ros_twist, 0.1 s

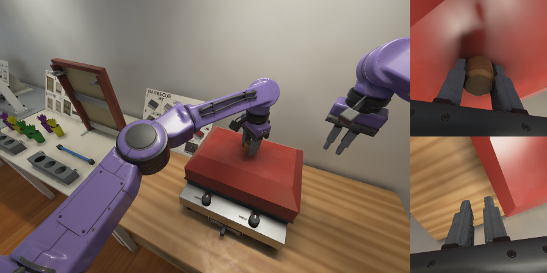R 526 -245 1127, 0 0 -100, 47 88 0, 18. L 592 -41 1015, 0 0 -100, 82 57 0, 37. Base. Camera 132 18 1443, 74 17 -65, 22 -98 0

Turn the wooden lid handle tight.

right_twist: {linear: {x: 0.000, y: 0.000, z: 0.000}, angular: {x: 0.00, y: 0.00, z: 0.00}}
right_gripper: {position: 0.018}
left_twist: {linear: {x: 0.000, y: 0.000, z: 0.000}, angular: {x: 0.00, y: 0.01, z: -2.05}}
left_gripper: {position: 0.027}
cmd_vel: {linear: {x: 0.000, y: 0.000}, angular: {z: 0.00}}
